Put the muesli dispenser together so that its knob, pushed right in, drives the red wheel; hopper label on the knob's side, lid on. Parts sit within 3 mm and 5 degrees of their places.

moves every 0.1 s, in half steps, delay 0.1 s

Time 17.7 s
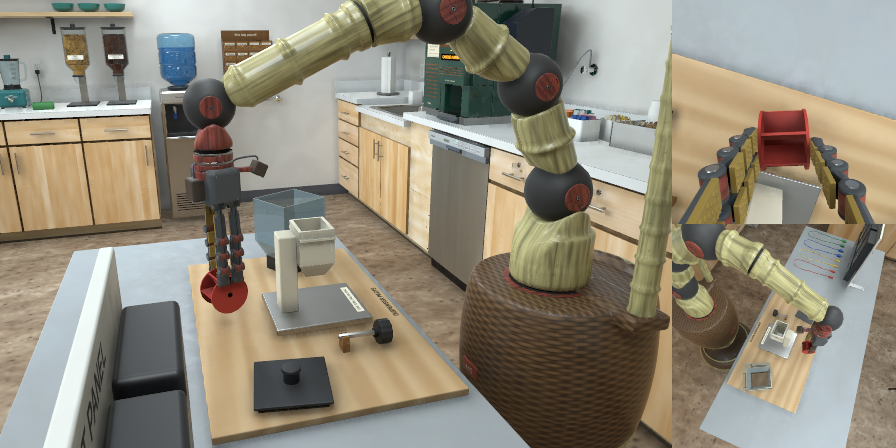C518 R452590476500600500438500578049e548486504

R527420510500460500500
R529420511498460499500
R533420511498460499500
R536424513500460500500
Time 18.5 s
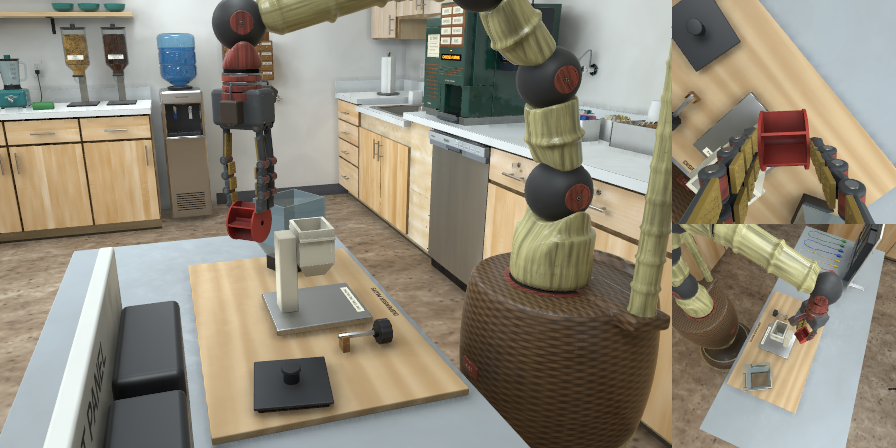C518 R466560480500600500406500533049e566474509

R564464522500460500500
R566474523501462498500
R564482522501462498500
R561490519501460498500
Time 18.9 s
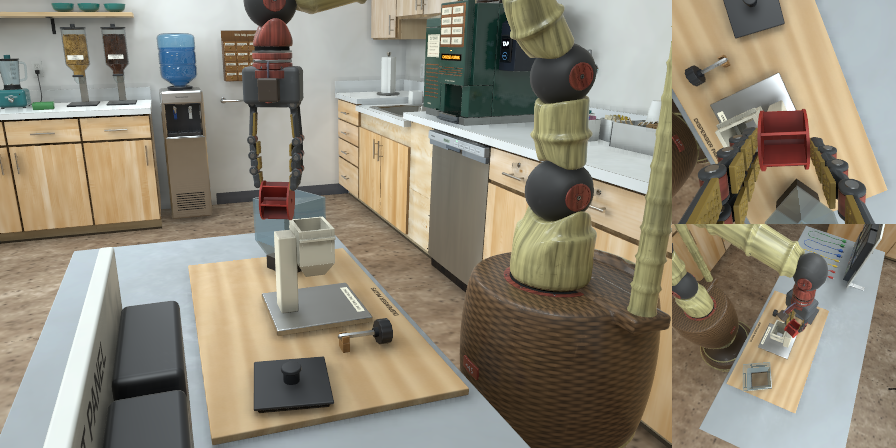C518 R478553484499600500400499505049e578468513

R557494519500460500500
R544500516498466499500
R530504512498474499500
R515508507501484498500
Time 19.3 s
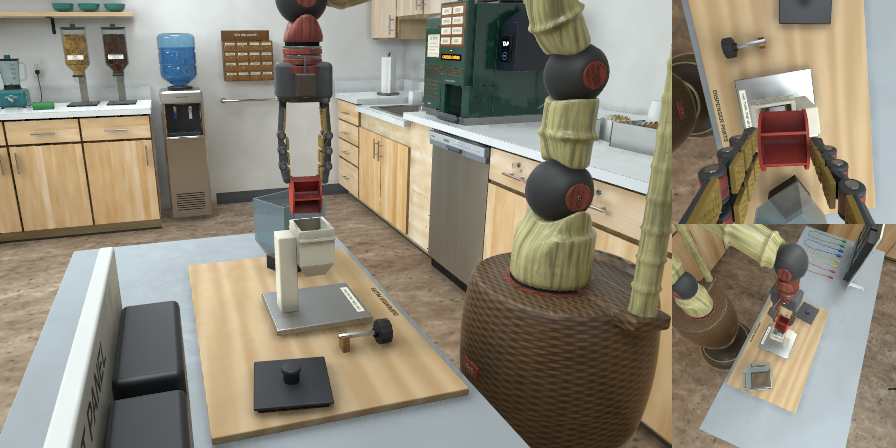C518 R490553488500600500403499476049e590465516

R507506504501492498500
R503504502
hold
R503496502
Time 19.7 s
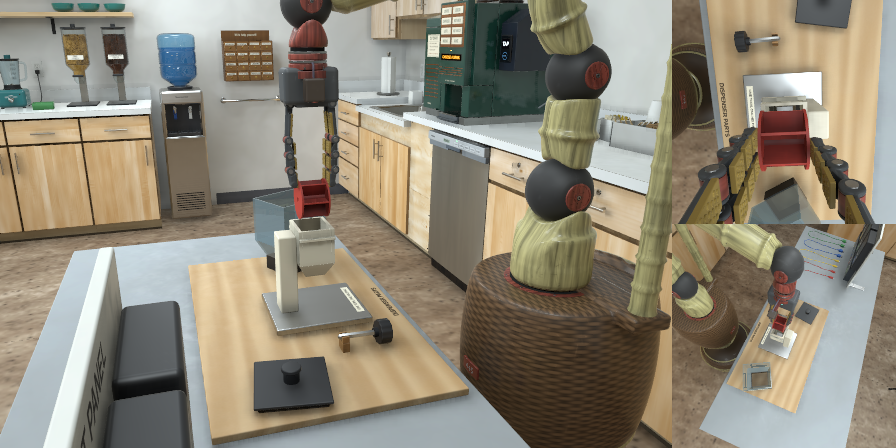C518 R491554488501600500404501471049e590465516

hold
hold
R501498503
R500502504
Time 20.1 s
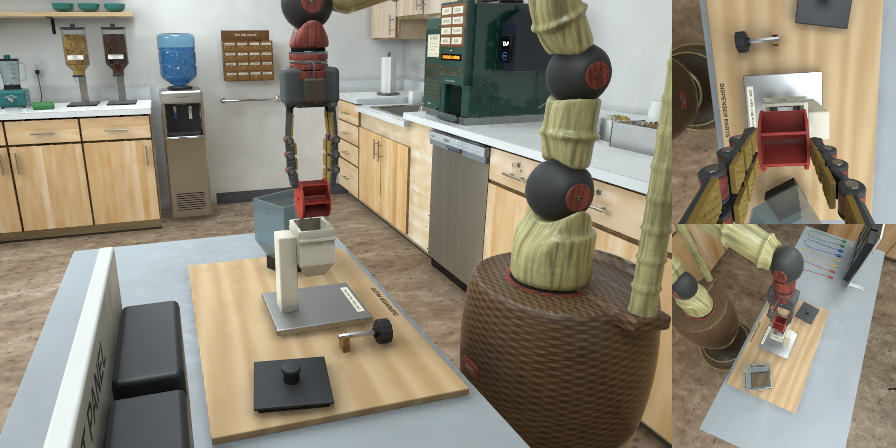C518 R491554488500600500404500471049e590465516

R498508506499500502500
R498512506
R500518507
R500524504
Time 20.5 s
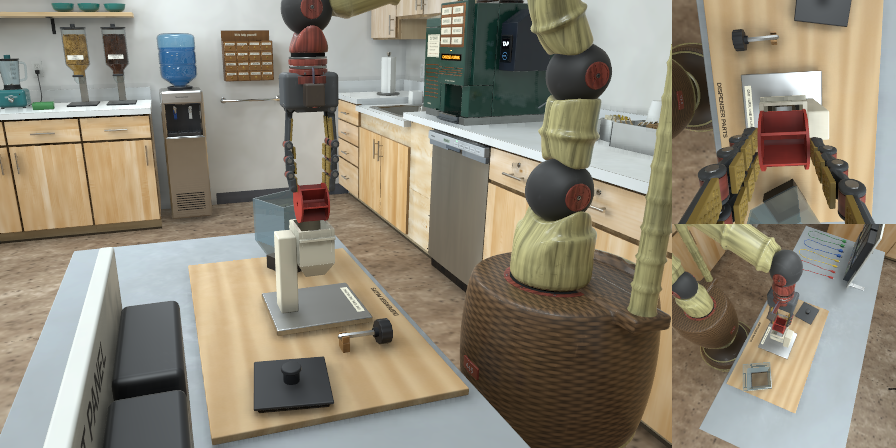C518 R491557489500600500404500471049e590465516

R501532503
R501536503
R502538504
R502538504
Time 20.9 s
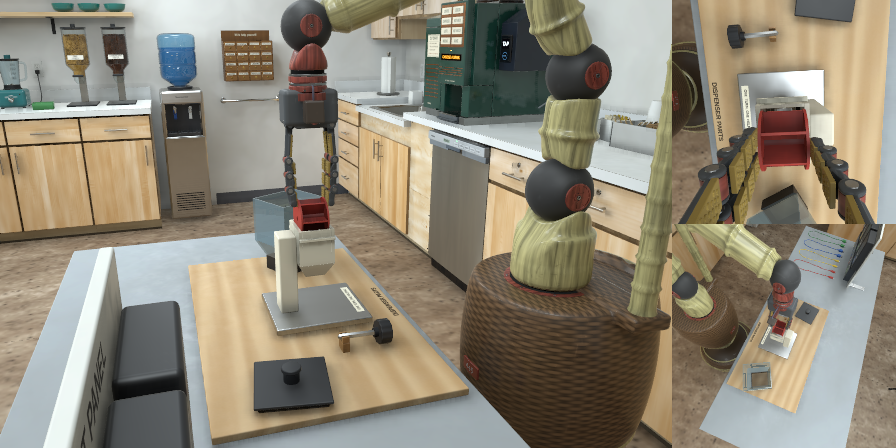C518 R491564489500600500404500471049e588466516

R503532502
R502526501
R501516503
R501508503
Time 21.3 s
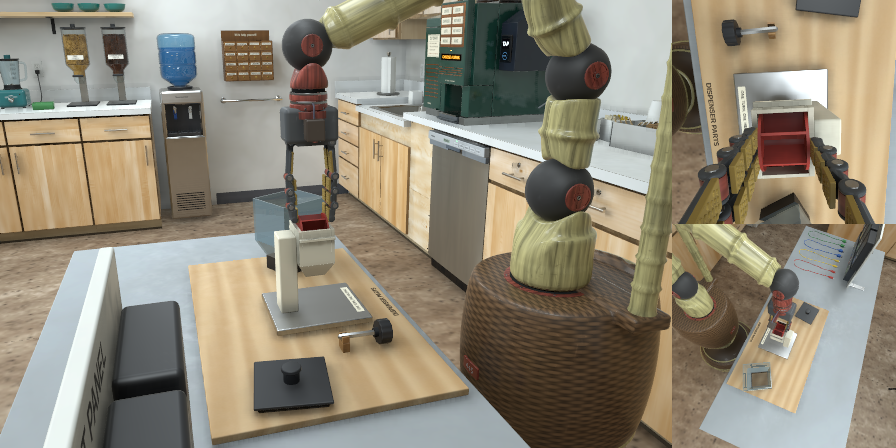C518 R491571489500600500404500471049e586467516

hold
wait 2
R502496501500500500515
hold
hold
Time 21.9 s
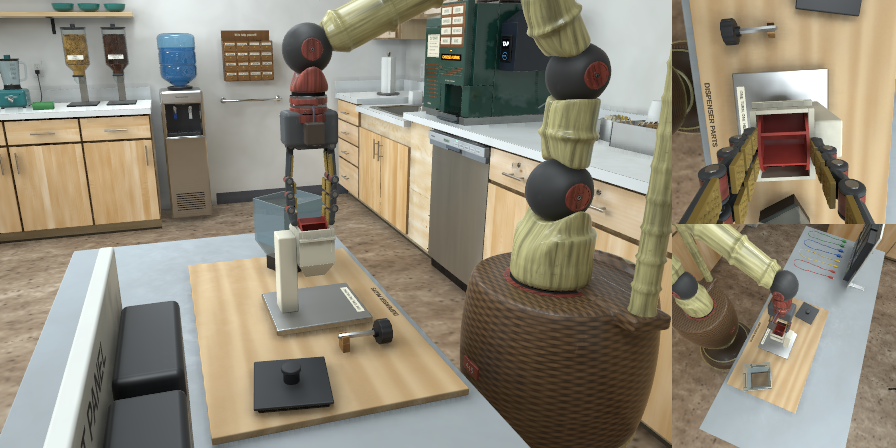C518 R490572489500600500404500471049e586467515

R502496504
hold
hold
hold
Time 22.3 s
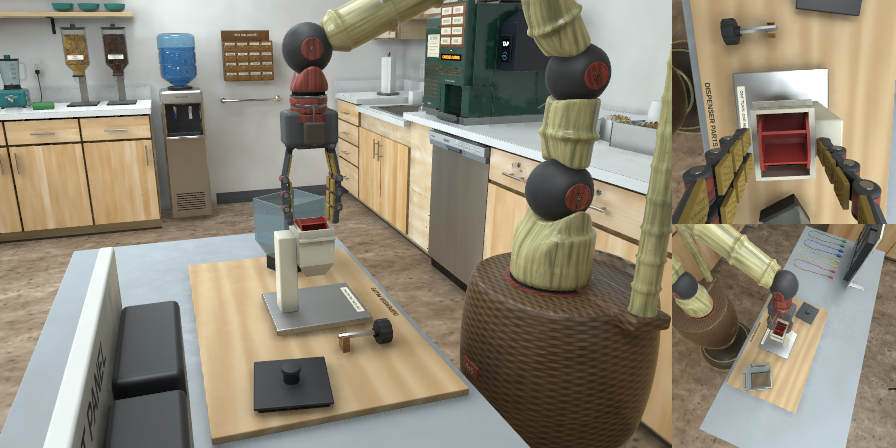C518 R491572489500600500404500471064e586467515

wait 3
R502488501
R502480501499502502500
R504468498500508504500
R509464494498514506500
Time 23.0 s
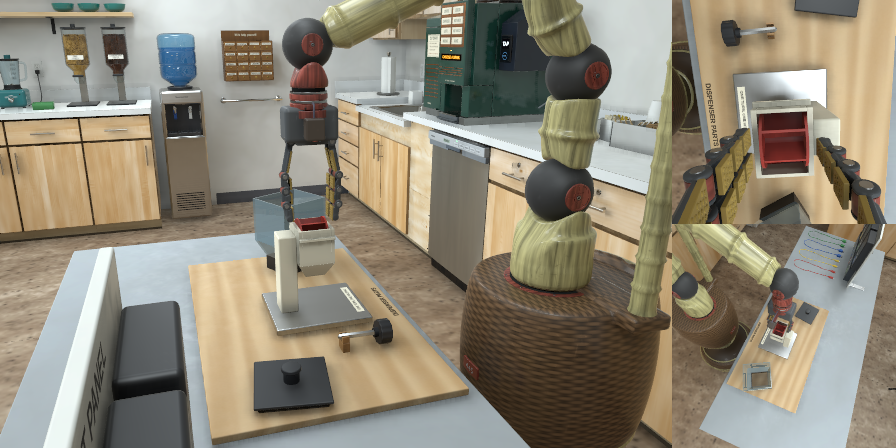C518 R491569489499600500404499472064e587467516

R516468486496524507500
R520480479495532508500
R526490474495536508500
R529498469495538508500
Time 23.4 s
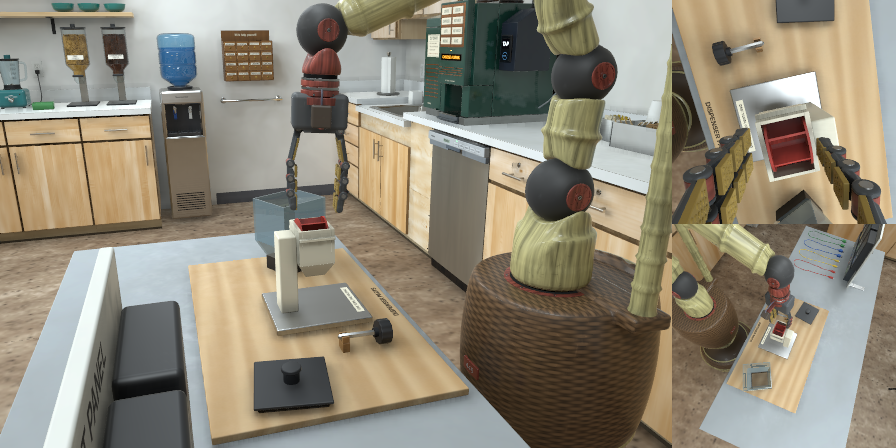C518 R494564485493600498401493490064e593465517

R531504465492538509500
R534510465492538509500
R536512466490536508500
R534516465490536508500
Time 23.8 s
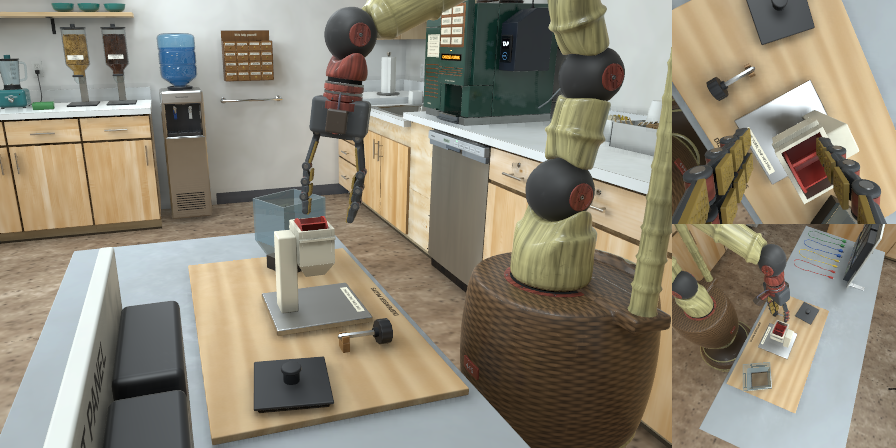C518 R500566478486599496402487517064e601465518

R535520467490536508500
R535526470489536507500
R533530474487536509500
R531532477487536509500
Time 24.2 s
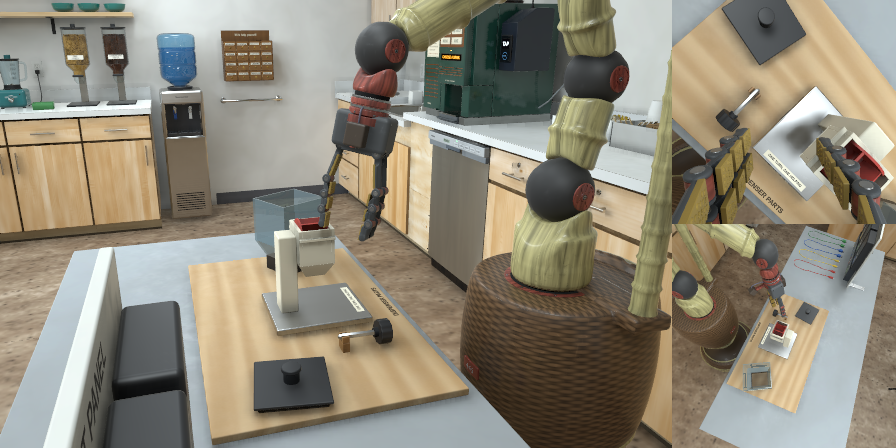C518 R507571471479598493411484542064e607465520

R531536481486536508500
R531538484484536507500
R532542487484536507500
R529542488484534507500
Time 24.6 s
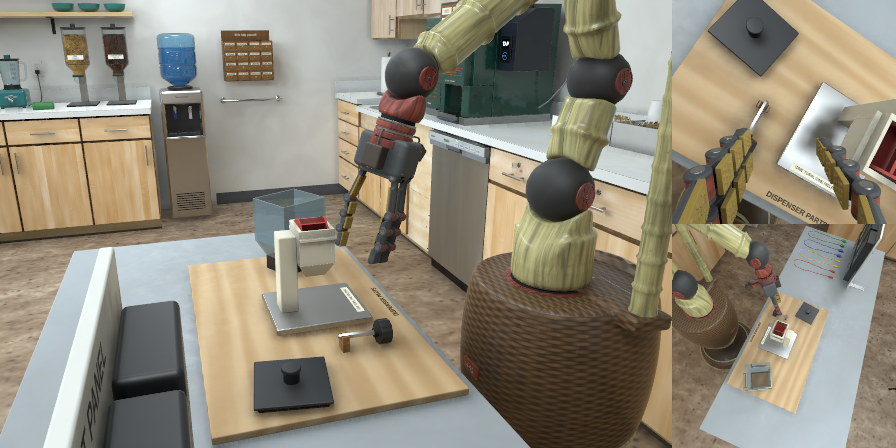C518 R513580467471595491426484565064e612466522

R529544488484534507500
R529542488484534507496
R531544489484534507500
R530544490482534505500
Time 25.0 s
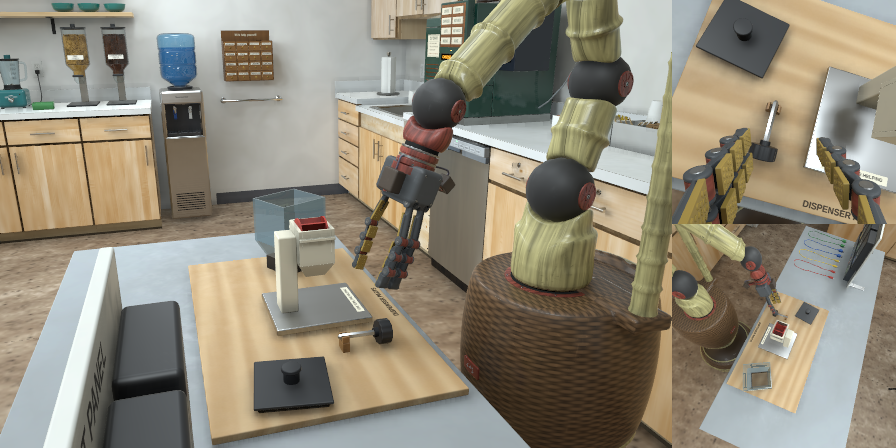C518 R519589464464593488445489583064e614468523

R528542489481534504500
R525538490482530505500
R519528493486522503500
R514518497492514502500
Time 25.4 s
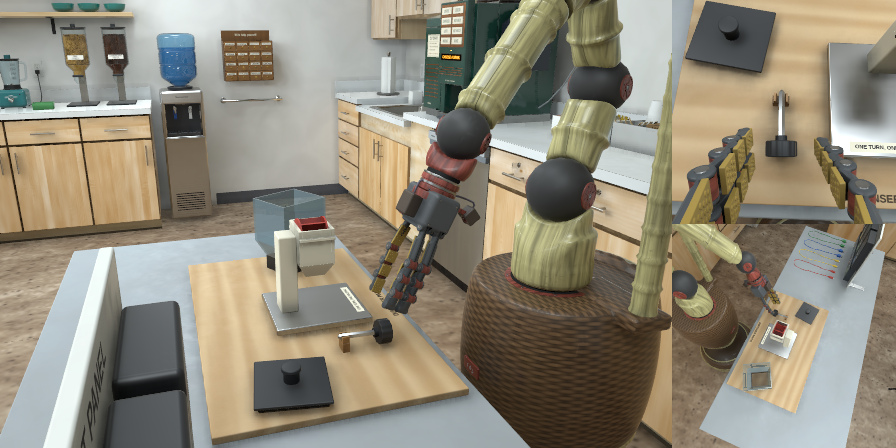C518 R524598461457589486465498594060e615471524

R507506500
R503500502497502501500
R501496503
hold
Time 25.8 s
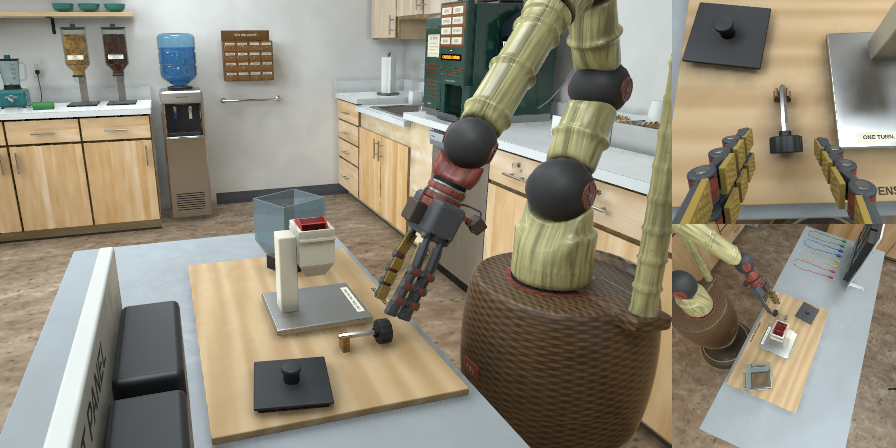C518 R525600461456589486469500595060e615473525

R502496501
hold
R503502502500500500497
R504510505
R506526506500498500500
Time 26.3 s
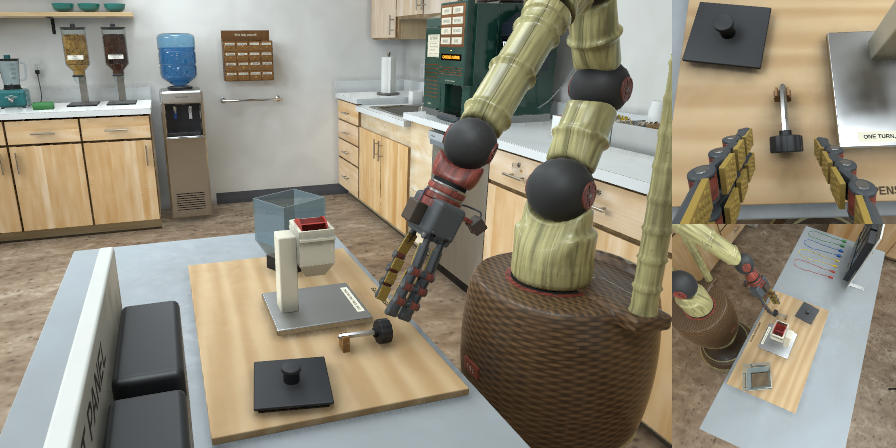C518 R525600461457589486469500595060e615473525

R506540506501498498500
R503548507501498498500
R496544502500498500500
R496532502500498500473
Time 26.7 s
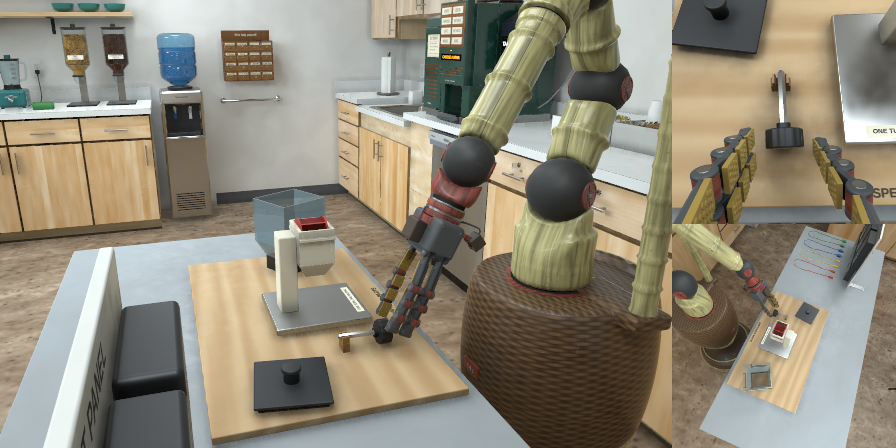C518 R525609461458589486468500595057e612475522

R497516501
R497504501
hold
hold
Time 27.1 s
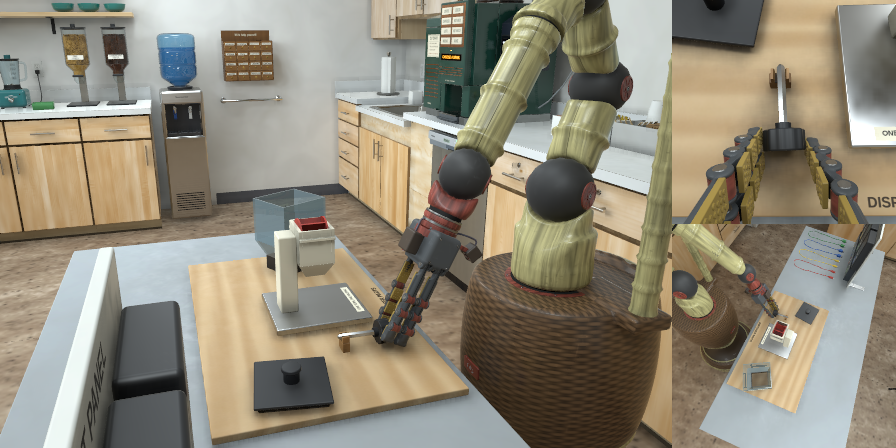C518 R524613461458589485467500595040e609477519

hold
R502488504
R503476507
R505454518502502501500
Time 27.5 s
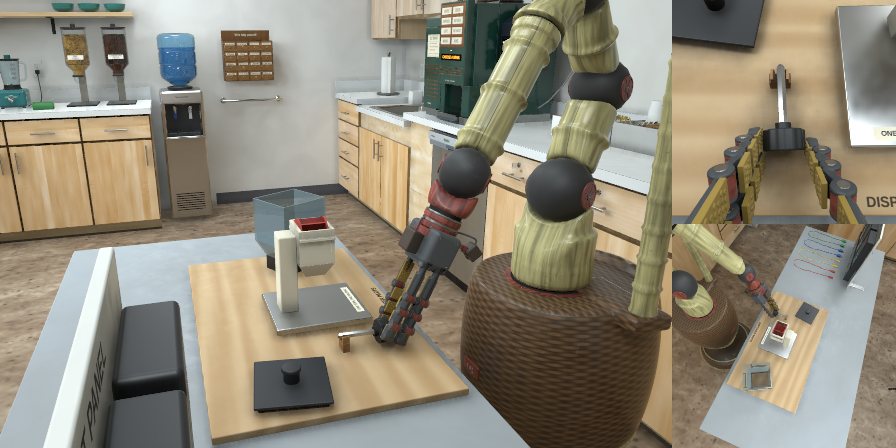C518 R525612461458589485467500594039e609476519

R509438534504502500500
R514428556507502500500
R518428577510502499500
R518432592510504499500
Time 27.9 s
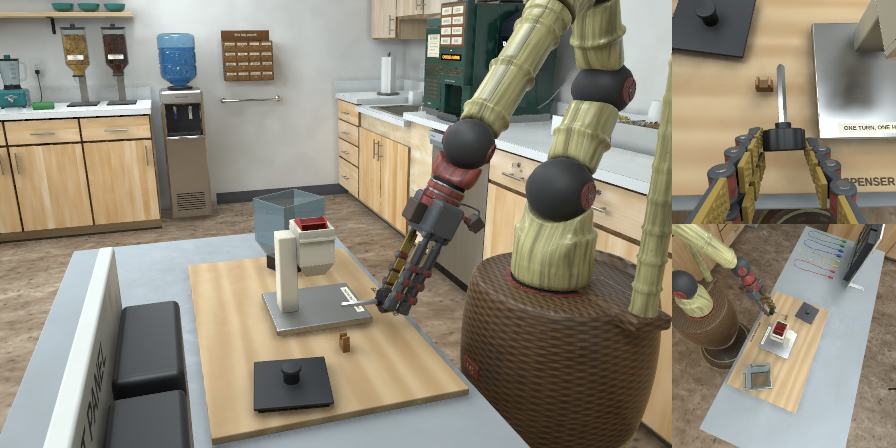C518 R526600469457590488468497595039e617472526

R515434597512504500500
R508438597512504500500
R499440596512504500500
R486448583512504500500
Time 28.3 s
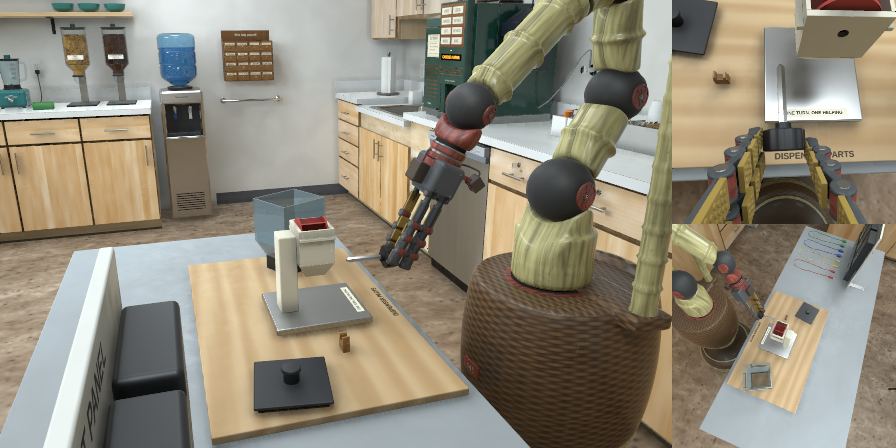C518 R529587488457590495470491595039e634470535

R477458566510504499500
R477474540508502498500
R482488517
R490494505
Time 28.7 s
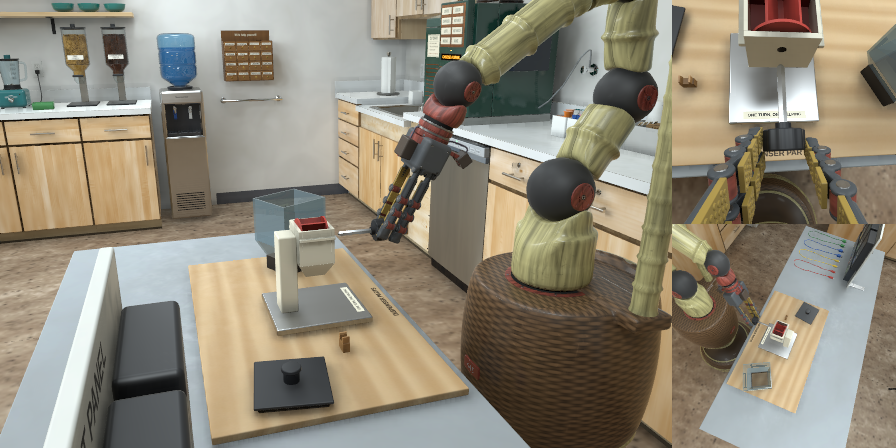C518 R525581499458591500471486595039e640470533

R498496503
R502496504501500503500
hold
hold
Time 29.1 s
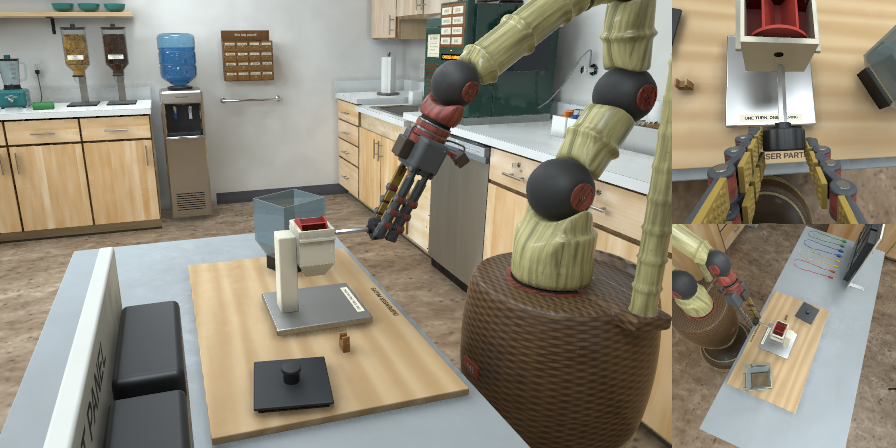C518 R524580499457590501471485595039e639470533

hold
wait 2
R502498501
hold
hold
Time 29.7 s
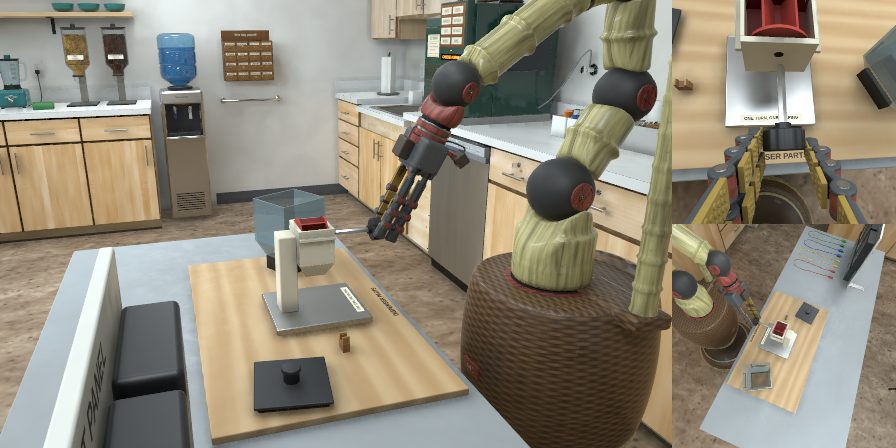C518 R524580499457590501471485595039e639470533

hold
R499496502
R497496501
R493496500
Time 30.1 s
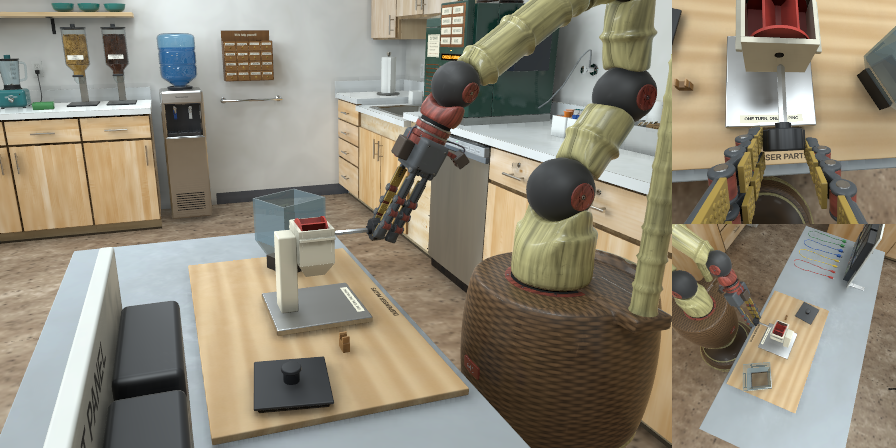C518 R523581499457590501471485595039e638470533

R488498500498500499500
R483496497
R482496495
R479496496
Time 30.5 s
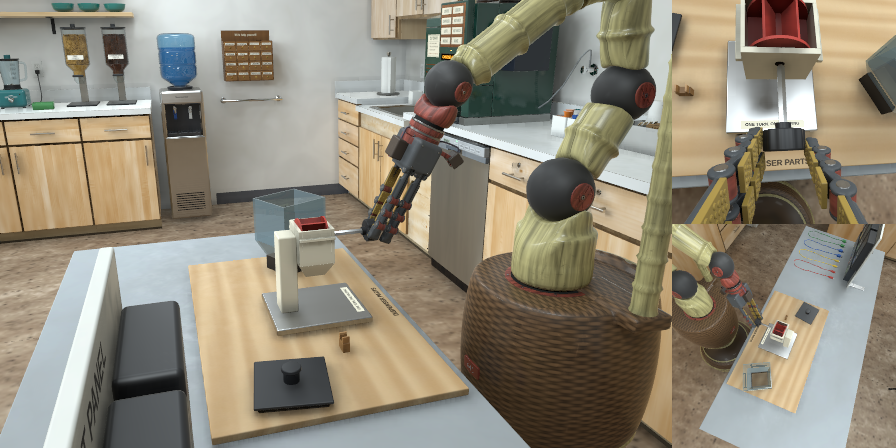C518 R520580498457591501471486595039e636469531

R479498496
R471496494
R465496492
R457496489
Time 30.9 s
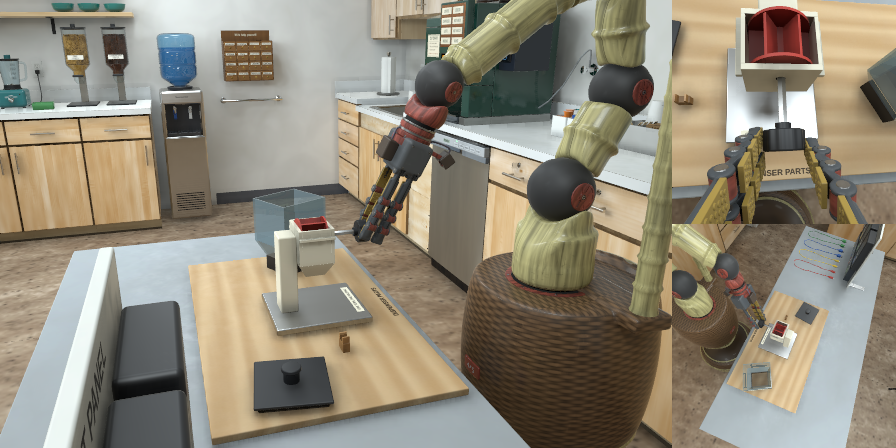C518 R516581497458591501471486595039e631468529

R454498487
R457498489
R461498490
R468498491
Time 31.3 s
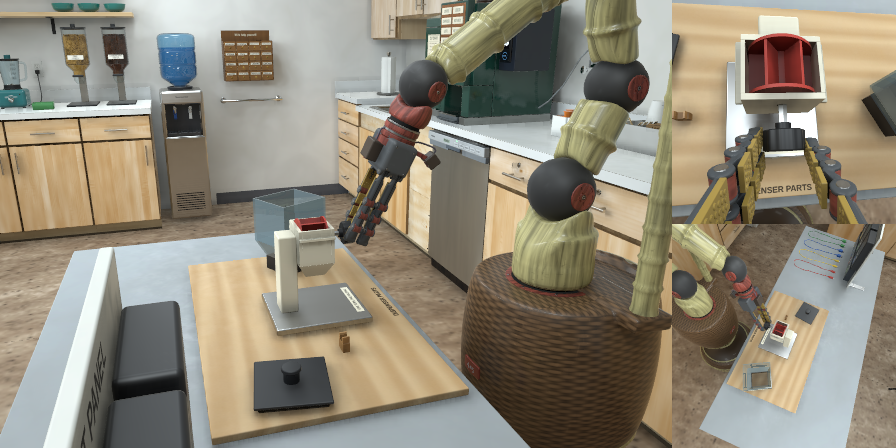C518 R509580494458591501471486595039e623467527

R473498495
R479498496
R483496497
hold
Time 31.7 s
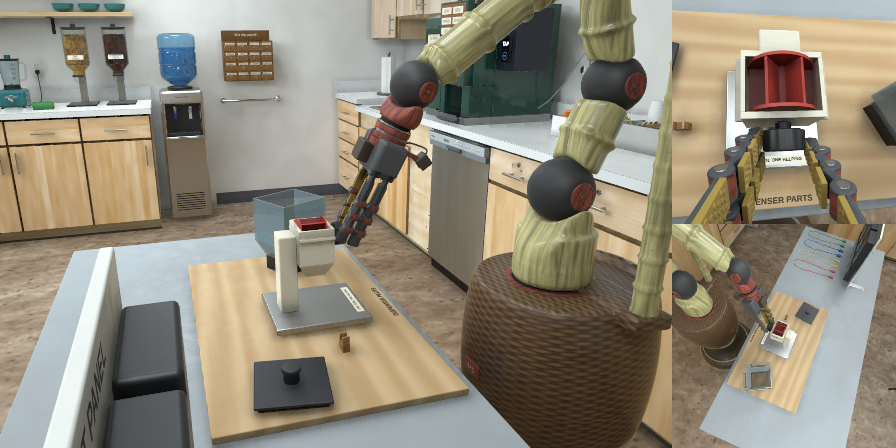C518 R506580493458591501471486595039e619467525

hold
R491498499
hold
R491498499498500503518
R496498500
R499498502
